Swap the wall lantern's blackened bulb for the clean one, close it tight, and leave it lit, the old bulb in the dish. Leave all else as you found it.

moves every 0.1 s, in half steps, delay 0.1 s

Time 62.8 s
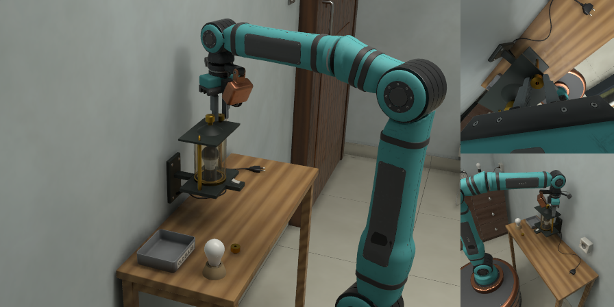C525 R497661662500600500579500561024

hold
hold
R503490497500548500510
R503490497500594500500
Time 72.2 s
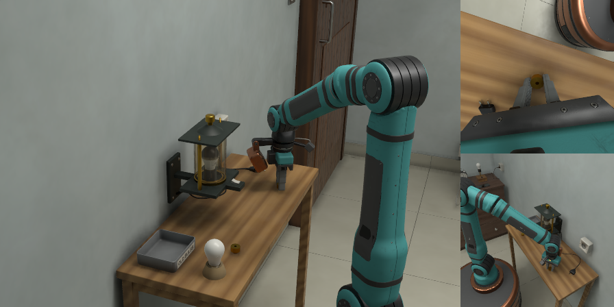C525 R545730693500600500514500401024

hold
hold
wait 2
R498472498500506500507
R497446495500516500500
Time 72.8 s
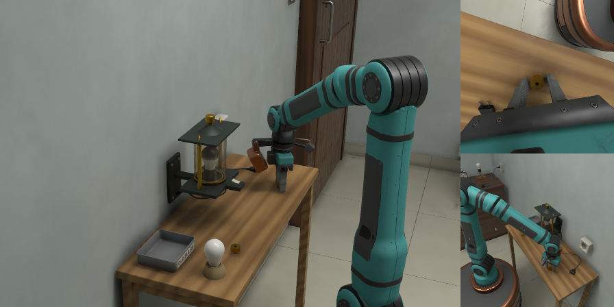C525 R545730693500600500514500401038

R485414490500536500500
R476394481500554500500
R461374474500572500500
R453360469500582500500
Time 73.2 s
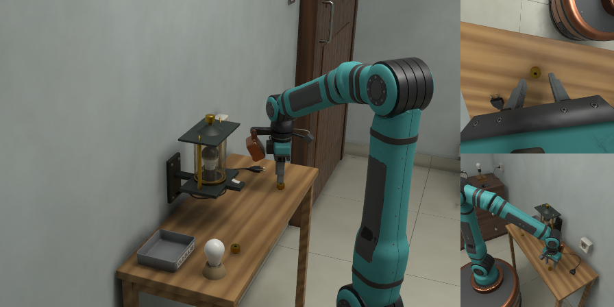C525 R543719692500600500497500400045

R447350465500590502500
R443350463501592502500
R438352458500592500500
R435358454500592500500
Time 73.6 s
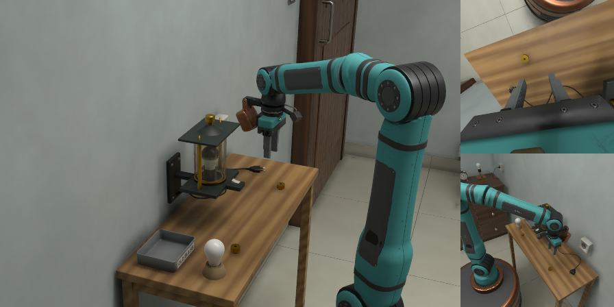C525 R534695686500600500450500413045

R430364448500592500500
R427370440499592501500
R420380431499592502500
R415392423499592502500
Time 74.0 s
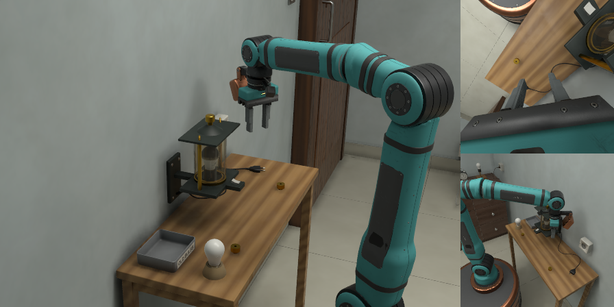C525 R523673679500600501413500450045

R410406413500592500500
R409418406500592500500
R406432398498588500500
R407448395498580502500
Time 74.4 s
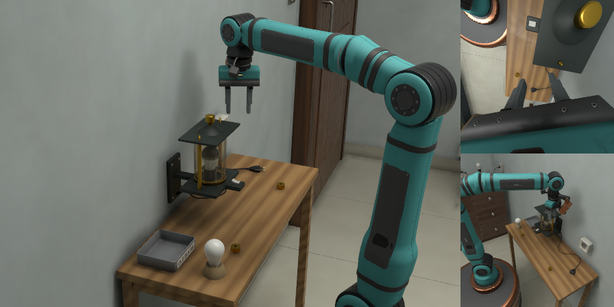C525 R508656665500600501400500501045

R418466404498554502500
R436484420
R460504446498510501500
R478524470
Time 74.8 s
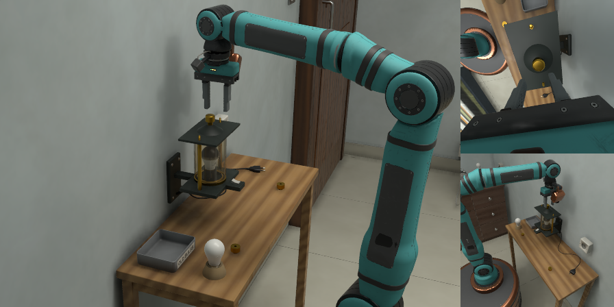C525 R494649649500600501407500536045

R491540488
R498544494
R501534497
hold
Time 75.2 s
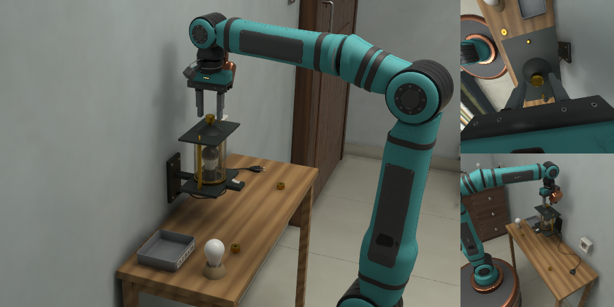C525 R491654646500600500407500538045

hold
hold
hold
R502498499500500500460
R502498499500500500460
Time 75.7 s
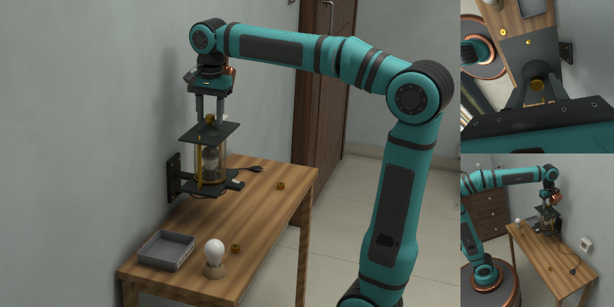C525 R491657646500600500407500537045

R502498499500500500461
hold
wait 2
R503470497
R503442497
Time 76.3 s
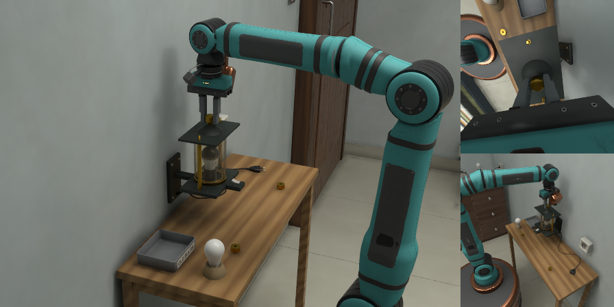C525 R491657646500600500407500537025

R503408497
R502388499
R502384499
R502392499
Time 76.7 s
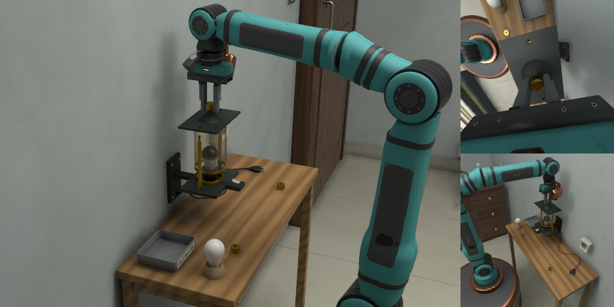C525 R491646646500600499407501538025

R507416497
R517442495
R544462491
R573472488
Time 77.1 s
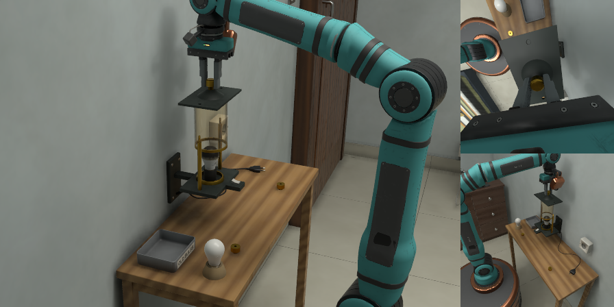C525 R492631646500600500407500537025

R598488491
R611504496
R608530511
R601550522
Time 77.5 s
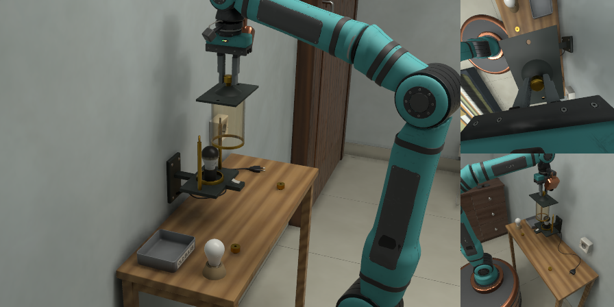C525 R505629644500600499407500537025

R592574536
R583594544
R573612553
R566624556502500499500
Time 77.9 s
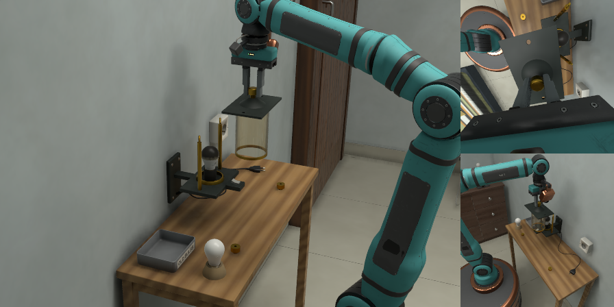C525 R521640649500600499407500537025

R560632558
R555636556
R549634552
R544628545
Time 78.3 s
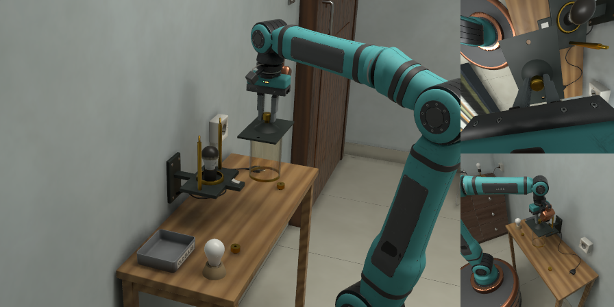C525 R531662659499600500407500537025

R533608534
R524584523
R513562512
R506546504
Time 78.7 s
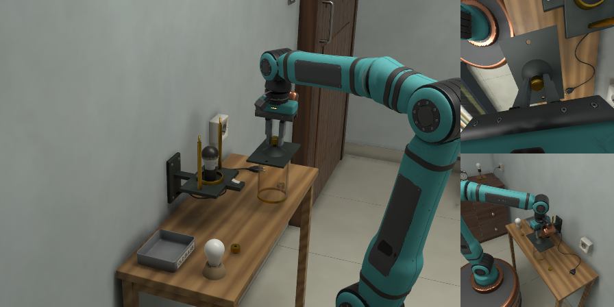C525 R537682665500600500407500538025

R502528499
hold
hold
hold
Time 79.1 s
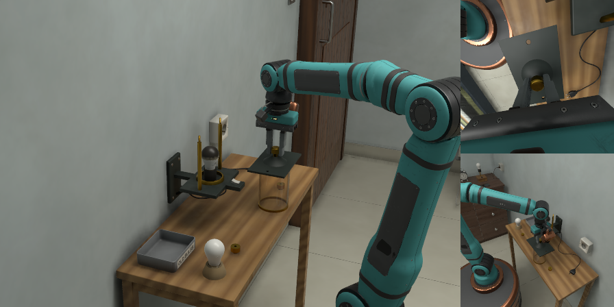C525 R537689666500600500407500537025

R502500499500500500520
hold
hold
hold
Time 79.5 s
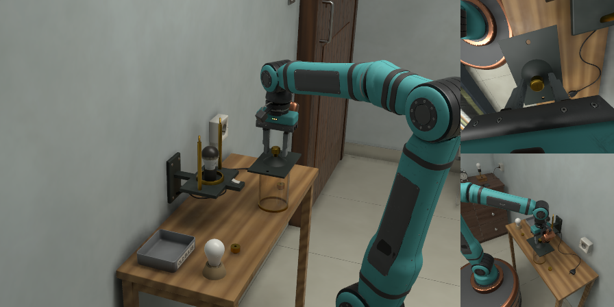C525 R537689666500600500407500537045

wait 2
R502474499500500500521
R501452497500504500500
R496442495500522500500
R487448490500546500500
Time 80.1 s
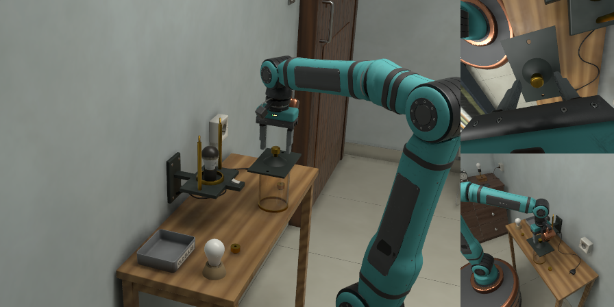C525 R537685666500600500408500539066

R467456475498570501500
R443456460500586500500
R422454444500596500500
R408454434500602500500
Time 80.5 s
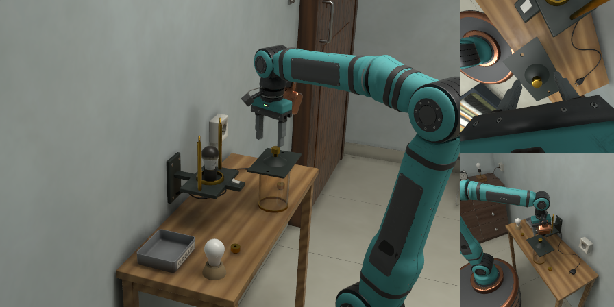C525 R531677662500600500430500571066

R400456432499606502500
R396458437499608502500
R390462446499608502500
R387468457500610502500
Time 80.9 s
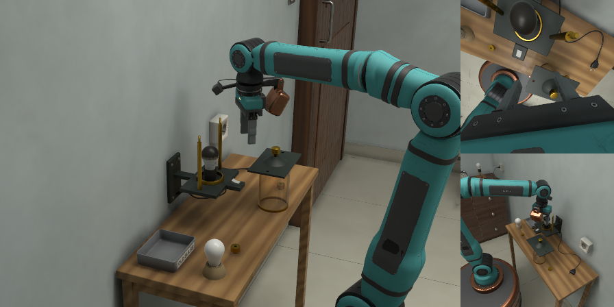C525 R514670651500600501483499599066

R389476467498596502500
R396482478498570502500
R417494487498540502500
R446506494
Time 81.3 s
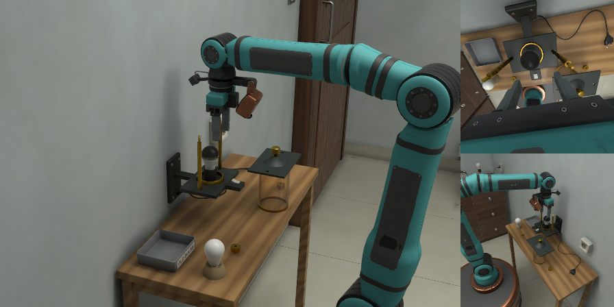C525 R496666646500600500534500594066

R471512498
hold
hold
hold
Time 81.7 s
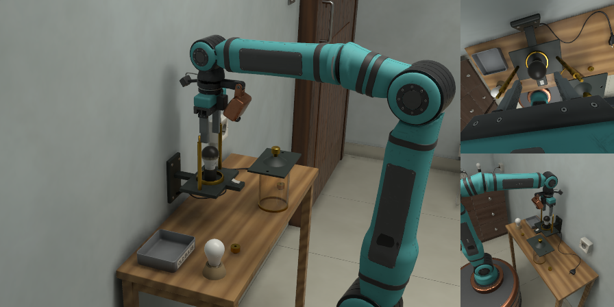C525 R491668646500600500538500593066

hold
E500495
E500479
E478476
E443481
E403490
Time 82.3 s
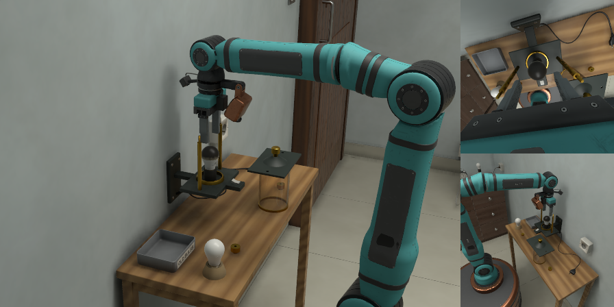C525 R491668646500600500538500593066

E371496
E348499
E333500
E325500
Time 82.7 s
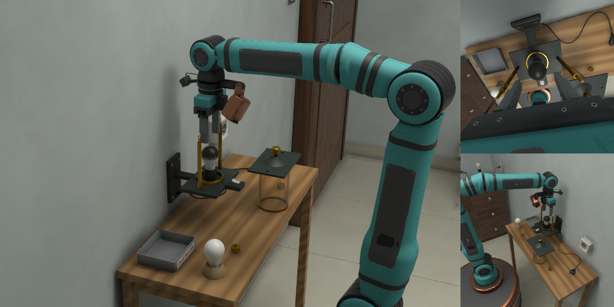C525 R491668646500600500538500593066

E324500
E338507
E391547
E441578
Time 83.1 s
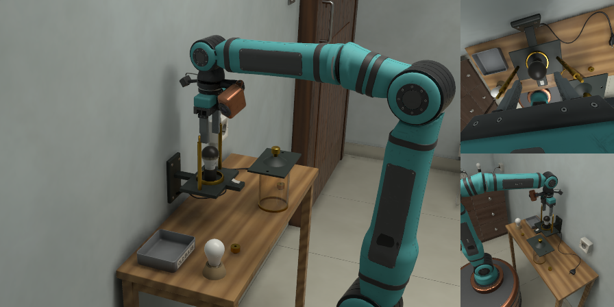C525 R491668646500600500538500593066

E478591
E493576
E498548
hold
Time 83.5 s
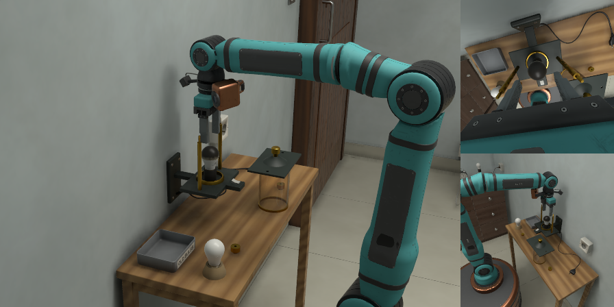C525 R491668646500600500538500593066

hold
hold
hold
hold
hold
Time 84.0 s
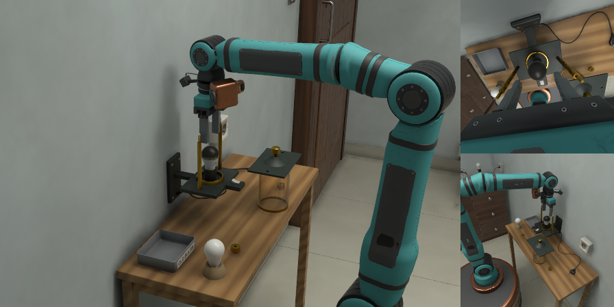C525 R491668646500600500538500593066

R501522497500500500493
R501544497
R501560497
R502560499
R504554499
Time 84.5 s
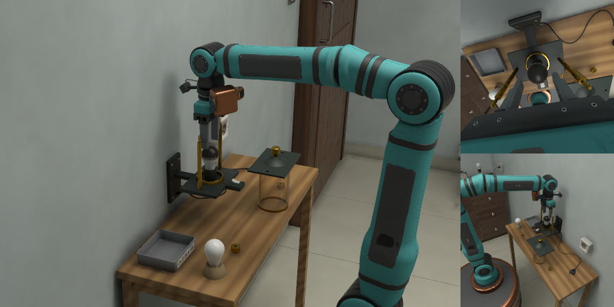C525 R491674646500600500538500593059

R502546499
R502530499
hold
hold
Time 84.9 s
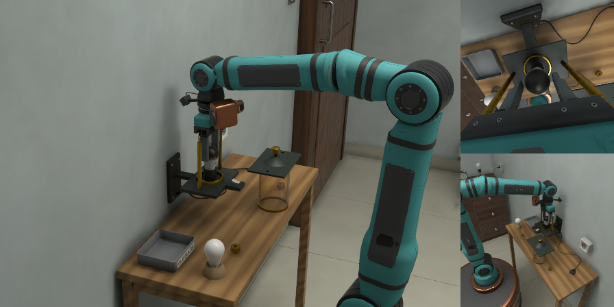C525 R491682646500600500538500593059

hold
hold
R502498499500490500495
R502498499500474500500
R502498499500436500495
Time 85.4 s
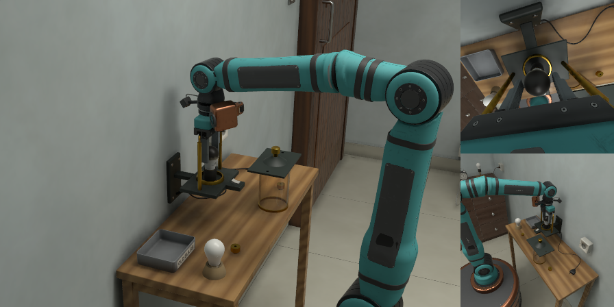C525 R491683646500600500537500593055

R501498497500400500500
R501498498500372500495
R502498498500360500500
R502498498500356500500
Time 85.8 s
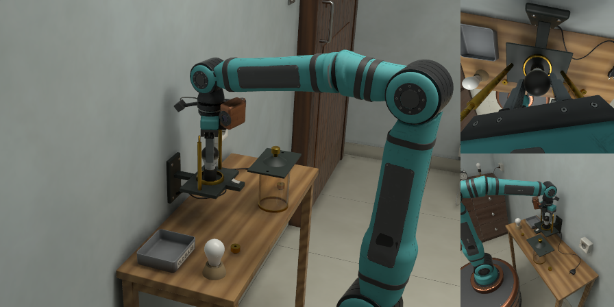C525 R491683646500600500491500600048

R503496499502354501500
R503496499502354501495
R503498500500354500500
R502498499500356500500
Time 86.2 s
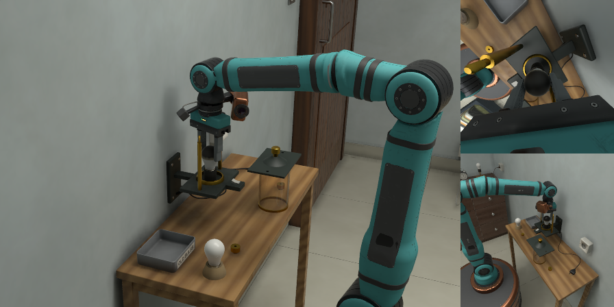C525 R491683646500600500420500560048

R502498499501356502500
R502498500500356502500
R502498500500356502500
R502498498502356500500
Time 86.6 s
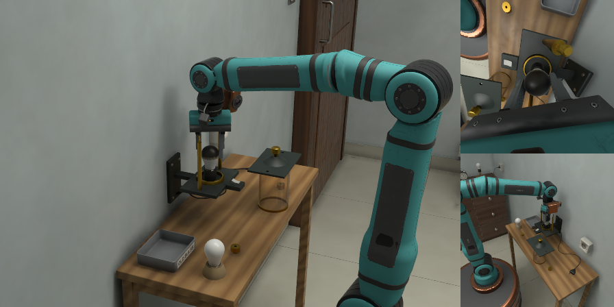C525 R491683646500600499402500481048

R501498498502356501500
R501498498502356501500
R501496499500356500500
R502498499500356500500
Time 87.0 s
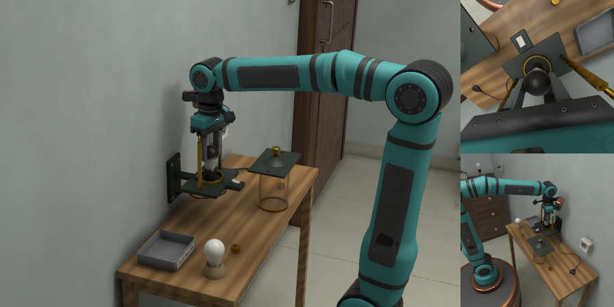C525 R491683646500600500447500415048

R502498499500356500500
R502498500500356500500
R502498498500356500500
R501498498500356500500
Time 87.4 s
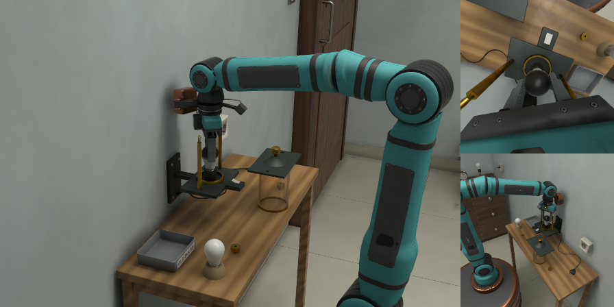C525 R491682646500600500527500404048

R501498498500356500500
R501498499499356499500
R502498499498356501500
R501498497498356501500
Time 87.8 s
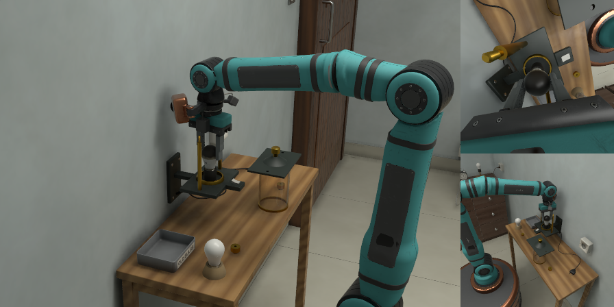C525 R491682646500600501589500455048

R502496498500356500500
R502496498500356500500
R502498498500364500500
R503498499500402500500
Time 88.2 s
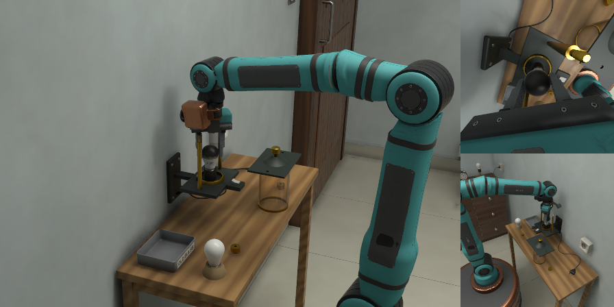C525 R491682646499600500593500536048

R501498498500446500500
hold
hold
hold
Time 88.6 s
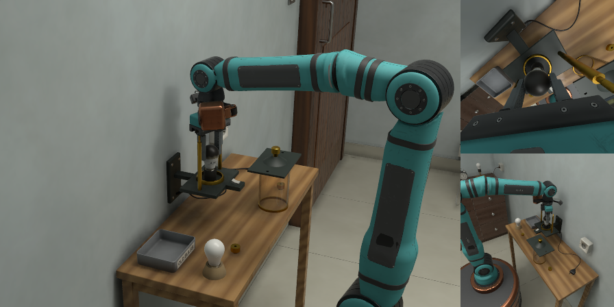C525 R491682646499600500570500572048

hold
R503498497500546500510
R503498497500592500509
R503498497500630500500
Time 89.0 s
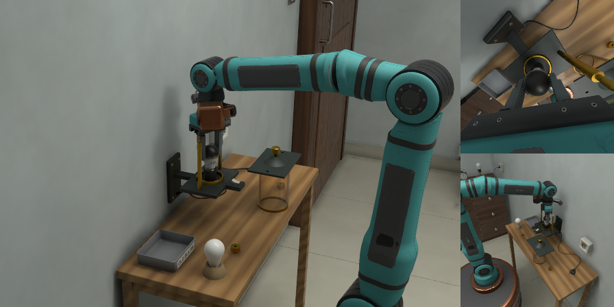C525 R491682646500600500577500563057

R501498498500640500500
R503498499500642500500
R502498500500642500500
R502496500500642500500
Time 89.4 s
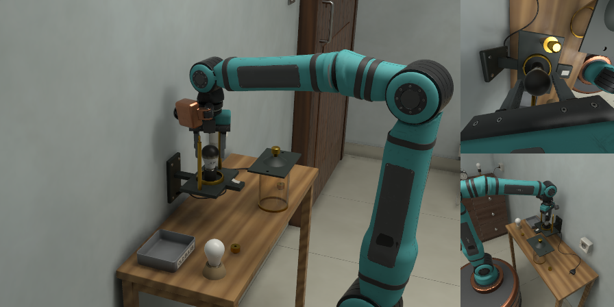C525 R491682646500600500599500489057

R502496500500644502500
R501498497501644502500
R503498498501644502500
R501498499500642500500
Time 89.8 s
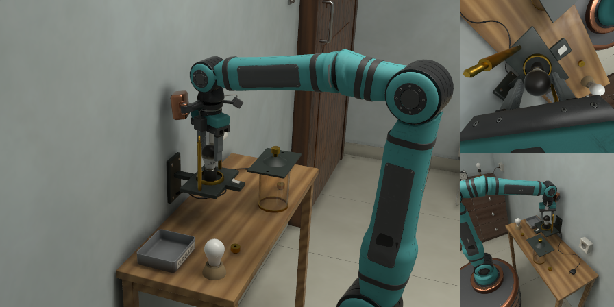C525 R491682646500600500559500420057

R501498498500642500500
R501498498500642500500
R502498498500644500500
R502498498502644500500
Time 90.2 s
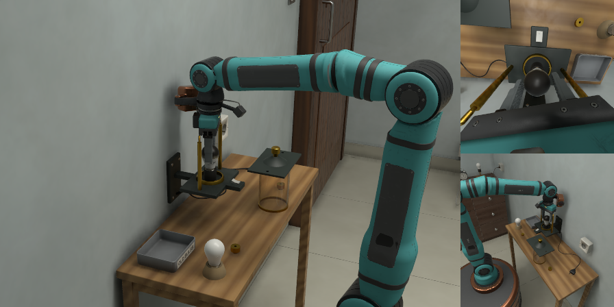C525 R491682646500600500482500402057

R502498499502644499500
R502498499502642499500
R502496499500642500500
R501496498500642500500
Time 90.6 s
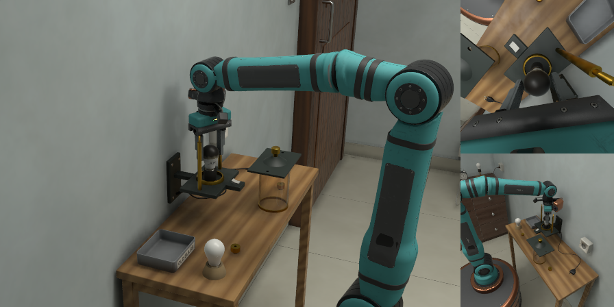C525 R491682646500600500415500447057

R503496499500644500500
R502498499500644500500
R502498498500644500500
R502498498500642500500
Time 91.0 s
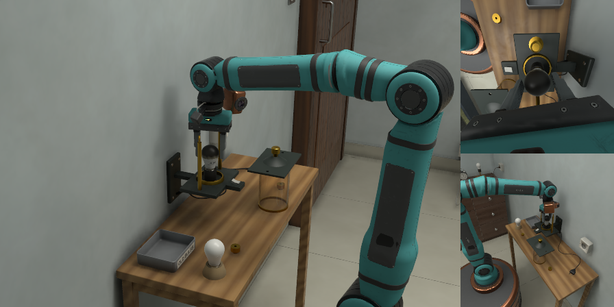C525 R491682646500600500404500527057

R502498499500642500500
R502498499500640500500
R501498499500606500500
R501498498498562499500
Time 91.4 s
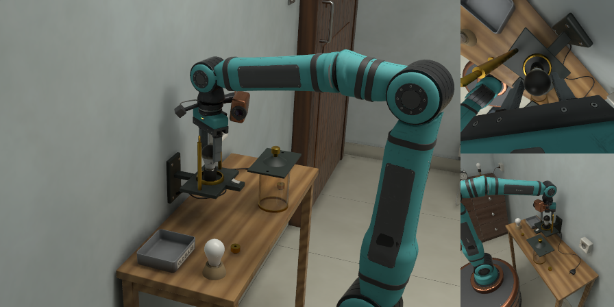C525 R491682646500600501453499588057

hold
hold
hold
hold
R502498499500490500495
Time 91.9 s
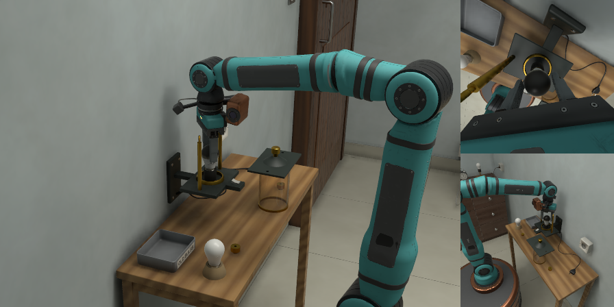C525 R491682646500600500469500595057

R502498499500474500500
R503498499499438502495
R503496499499400502500
R501496498502374501495
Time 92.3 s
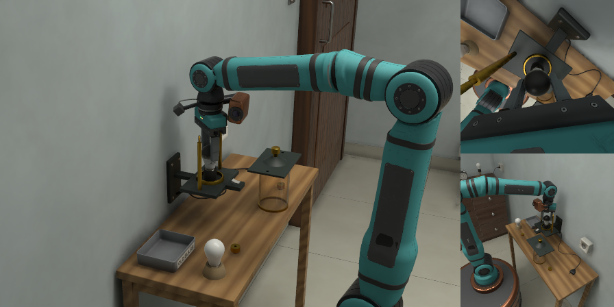C525 R491682646500600499451501587049

R501496498502362501500
R501494499501360501500
R502494499501358502500
R502492499501360502500
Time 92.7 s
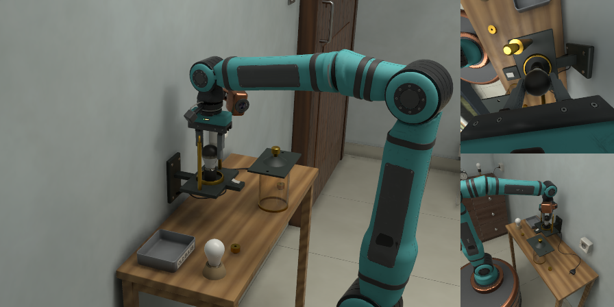C525 R491682646500600500404500527048

R502492498500360502500
R502490498500360502500
R502490499499358502500
R501488498499358502500
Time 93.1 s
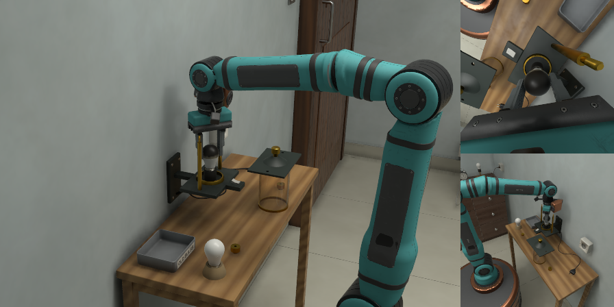C525 R491682646501600500414500449048

R501488498499358502500
R502488499500360503500
R502488499499360503500
R501488498499360502500
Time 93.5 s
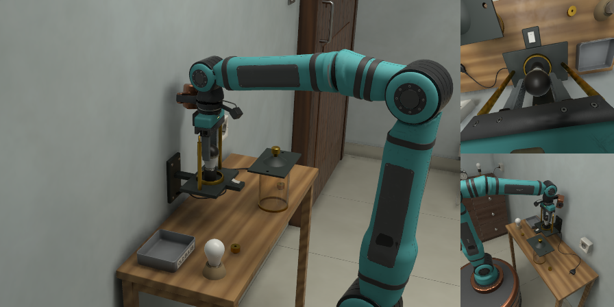C525 R491682646500600500478500402048

R502488498500360500500
R502488498500358500500
R502488499498358499500
R503488499498358499500
